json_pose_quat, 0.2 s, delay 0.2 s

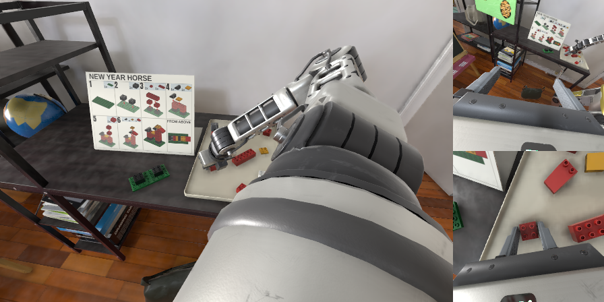R 350 -464 22, 39 -26 -88, -56 -83 0, 39. L 318 401 276, 53 -78 -34, -82 -57 4, 110. Base. Head -62 43. Camera 80 -73 524, 35 -65 -68, -88 -48 0
{"right": {"position": [0.350, -0.464, 0.022], "rotation": [0.069, 0.928, -0.283, 0.231], "gripper": 0.039}, "left": {"position": [0.318, 0.401, 0.276], "rotation": [0.280, 0.730, -0.368, 0.504], "gripper": 0.110}, "base": [0.000, 0.000, 0.000], "head": [-1.074, 0.744]}

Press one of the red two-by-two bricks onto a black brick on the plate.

{"right": {"position": [0.350, -0.464, 0.030], "gripper": 0.000}}
